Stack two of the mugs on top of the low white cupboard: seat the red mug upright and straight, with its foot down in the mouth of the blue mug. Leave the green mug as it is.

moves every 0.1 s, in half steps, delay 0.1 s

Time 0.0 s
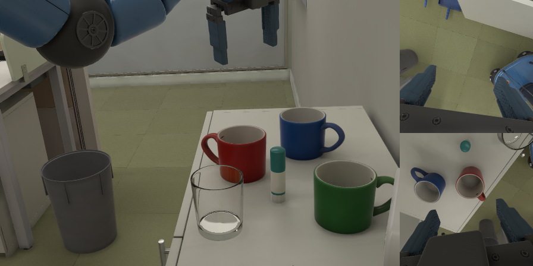C523 R512550452504598517414512451094e455523392 L435548529508599507497508400094e379520472

hold
R498502502500494496500
R495506507499484488500
R490512513500472480500
R485516522499460472500
R481520526493450463500
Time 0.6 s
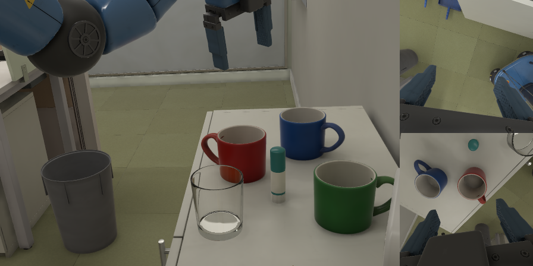C523 R510552455514597519428523434094e450527392 L435548529508599507497507400094e379520472

R480524531488442455500
R478526531484438454500
R478526531480438452500
R478526533476442453500
R478524533472444453500
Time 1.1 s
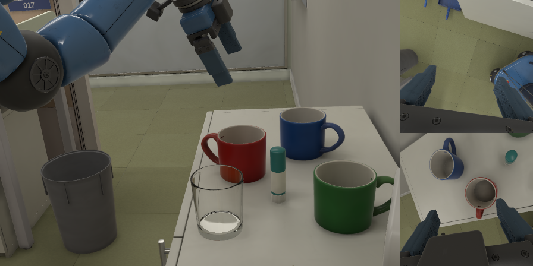C523 R505559463542589520482530406094e438534391 L435548529508599507497507400094e379520472

R479522529470448455500
R481520525473456461500
R484514520478468468500
R490510515483478478500
R495506509490488487500
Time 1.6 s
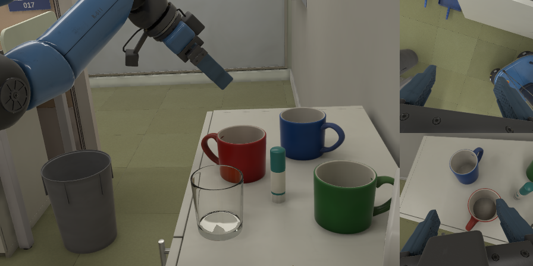C523 R500564470563574522528504404094e428540388 L435548529508599507497507400094e379520472

hold
hold
R500498498500500500500
hold
R500500500
R500510500e500510502 L498508498e500510500
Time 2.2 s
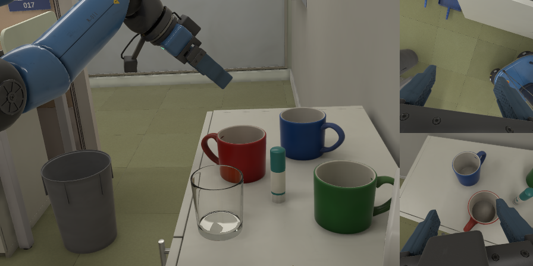C523 R499564471565573522532500405094e426540388 L435548529508599507497507400094e379520472

R500526500e500526502 L500526498e500528500
R500540498e500540500 L500542500e500540500
R500548500e500542500 L500550502e498544498
R500550500e500542500 L500548500e498544498
R500544500e500540500 L500542500e500542500
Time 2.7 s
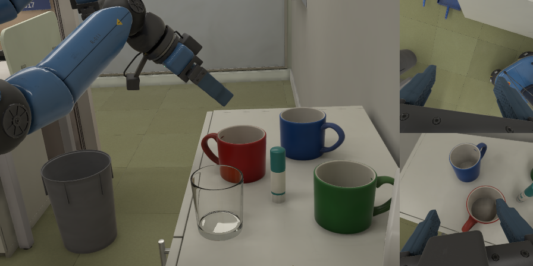C523 R499576471565573522532500405094e426550388 L435559529508599507497507400094e378530472

R500538498e500540502 L500538500e500540500
R500536498e500540502 L500536498e500540500
R498530500e500540502 L500530498e502538502
R500516500e500528504 L500516500e502526502
R500504500
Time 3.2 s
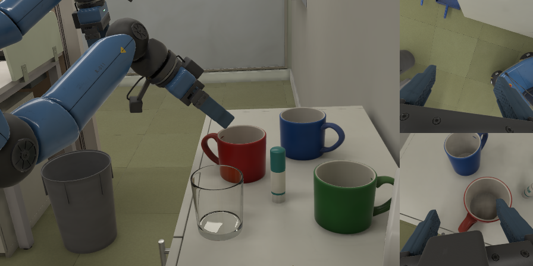C523 R499584471565573522532500405094e426559388 L435568529508599507497507400094e379539472

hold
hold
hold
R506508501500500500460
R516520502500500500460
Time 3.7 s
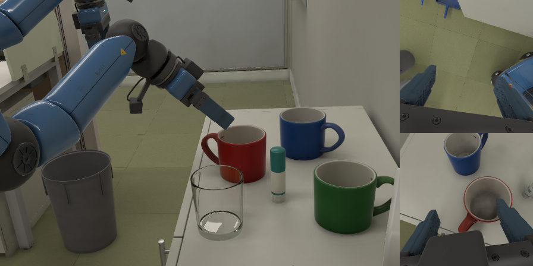C523 R499584471565573522532500405094e426560388 L435567529508599507497508400094e379540472

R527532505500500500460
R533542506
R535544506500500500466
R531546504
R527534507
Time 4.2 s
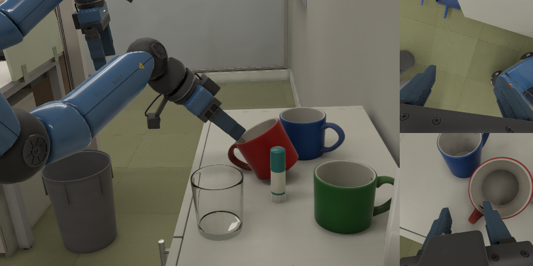C523 R508595472565573521531500405048e430558390 L435568529508599507497508400094e379540472

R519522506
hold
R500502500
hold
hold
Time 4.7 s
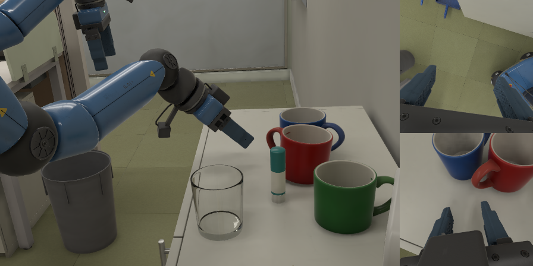C523 R511599473565573522531500405048e432557391 L435568529508599507497507400094e379540472

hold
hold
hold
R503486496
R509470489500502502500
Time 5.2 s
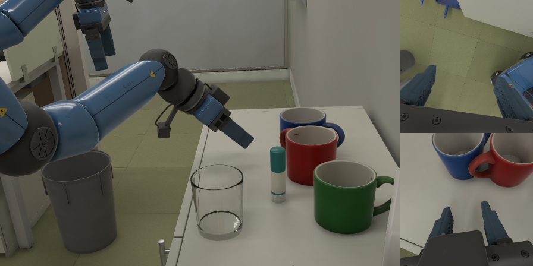C523 R511599473565573522532500405048e432557391 L435568529508599507497507400094e379540472

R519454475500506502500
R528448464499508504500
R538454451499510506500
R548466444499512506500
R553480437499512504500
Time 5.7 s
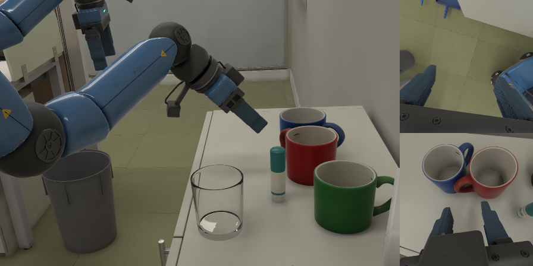C523 R518587464564575517525501403048e435556390 L435568529508599507497507400094e379540472

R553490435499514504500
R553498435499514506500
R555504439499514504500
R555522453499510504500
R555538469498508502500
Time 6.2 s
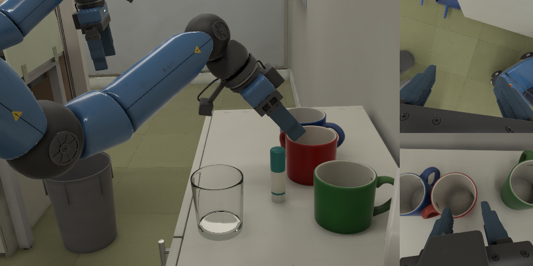C523 R533586447562578508513500401048e442555386 L435568529508599507497507400094e379540472

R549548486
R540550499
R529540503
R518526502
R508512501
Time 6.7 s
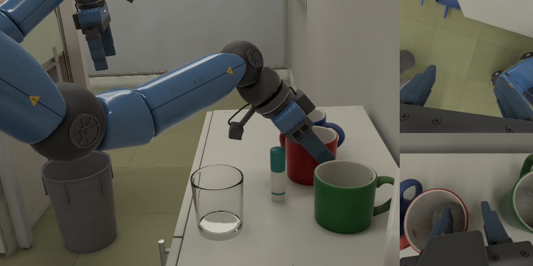C523 R545598445561579506510500401048e449551387 L435568529508599507497507400094e379540472

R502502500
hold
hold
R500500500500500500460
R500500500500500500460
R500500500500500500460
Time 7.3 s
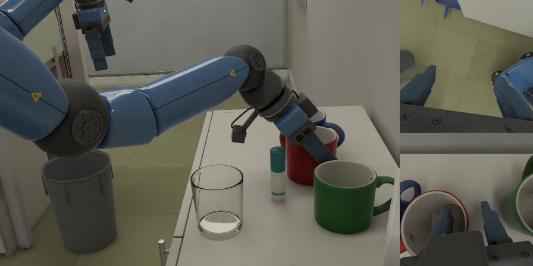C523 R546599445561579506510500401046e450550387 L435568529508599507497507400094e379540472

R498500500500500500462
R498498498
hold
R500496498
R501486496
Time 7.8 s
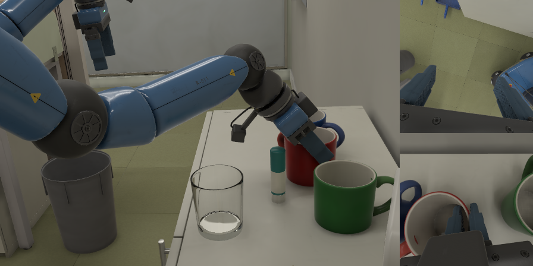C523 R545599445561579507510500401014e450550387 L435568529508599507497507400094e379540472

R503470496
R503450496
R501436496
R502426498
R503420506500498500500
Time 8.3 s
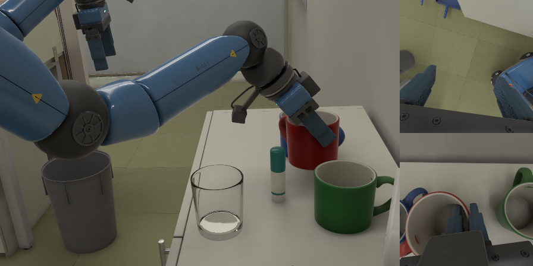C523 R546587444561579506511500401014e451550387 L435568529508599507497507400094e379540472

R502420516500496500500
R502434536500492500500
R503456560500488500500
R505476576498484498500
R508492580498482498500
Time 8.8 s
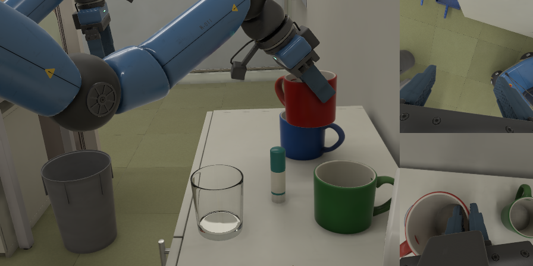C523 R547571454561579510518499402014e454543393 L435568529508599507497508400094e379540472

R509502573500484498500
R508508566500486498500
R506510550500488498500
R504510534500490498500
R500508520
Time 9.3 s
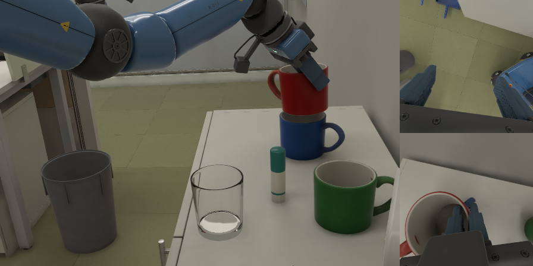C523 R549572471560578517531497405014e459530403 L435568529508599507497507400094e379540472

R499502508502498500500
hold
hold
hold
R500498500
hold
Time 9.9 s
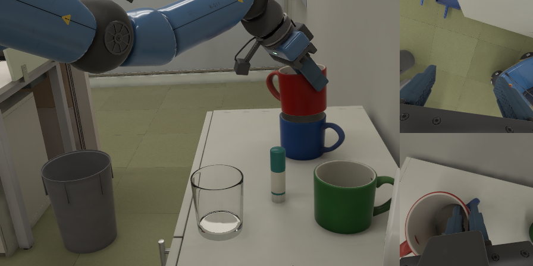C523 R549573473560578518532497405014e459528404 L435568529508599507497507400094e379540472

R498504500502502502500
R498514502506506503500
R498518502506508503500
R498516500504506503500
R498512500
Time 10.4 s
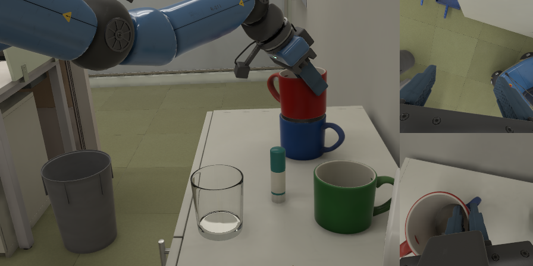C523 R549576473559578518529500404014e459527404 L435568529508599507497507400094e379540472

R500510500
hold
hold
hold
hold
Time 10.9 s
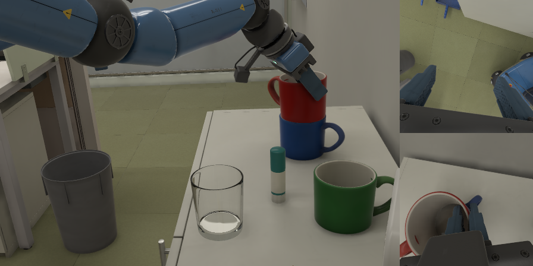C523 R549578473559579519528502404014e460526404 L435568529508599507497507400094e379540472

R498504500500500500540
R498504500500500500540
R500504500498500500540
R500504500498500500540
R500504498500500500540
R500498500500500500531
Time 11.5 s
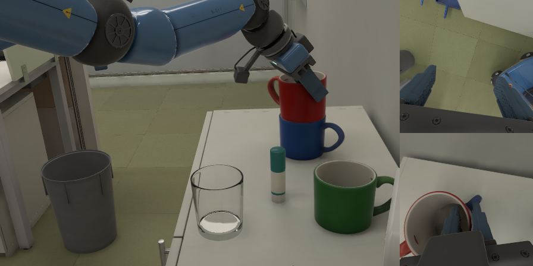C523 R549579474559579518528502404036e460527404 L435568529508599507497507400094e379540472

hold
hold
hold
hold
R496494499
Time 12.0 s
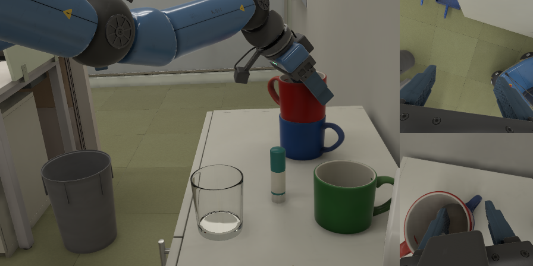C523 R549579473559579518528502404060e460526405 L435568529508599507497507400094e379540472

R490484497
R481470494
R471456490
R464442488
R462436488
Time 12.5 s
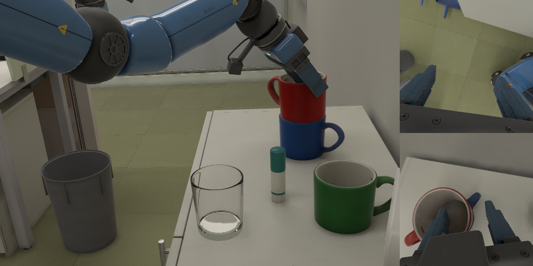C523 R545572472559579518528502404060e456532403 L435568529508599507497507400094e379540472

R462436488
R465440490
R473450493
R481464494
R489480495
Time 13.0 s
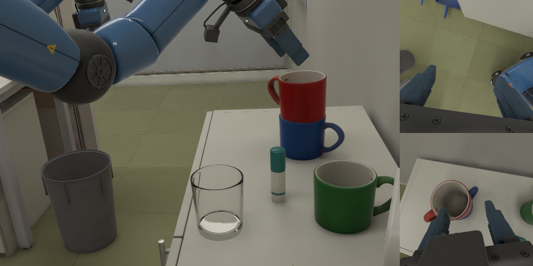C523 R536556469559579519528502404060e452537401 L435568529508599507497507400094e379540472

R496492499
hold
R500498500
hold
hold
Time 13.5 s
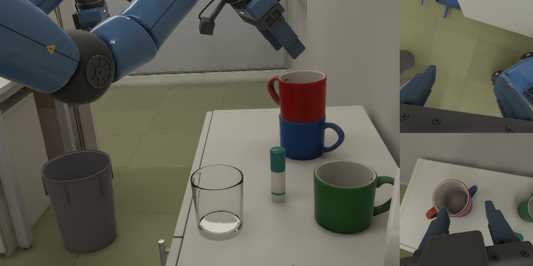C523 R534554469559579518528502404060e452538402 L435568529508599507497507400094e379540472

hold
hold
hold
hold
hold
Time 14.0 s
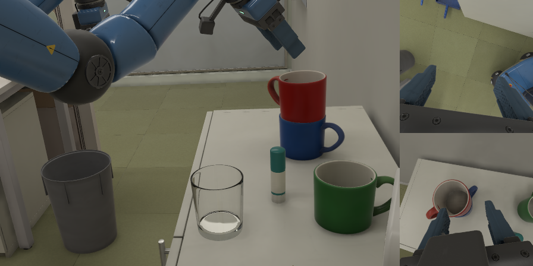C523 R534554469559579518528502404060e452537402 L435568529508599507497507400094e379540472

done
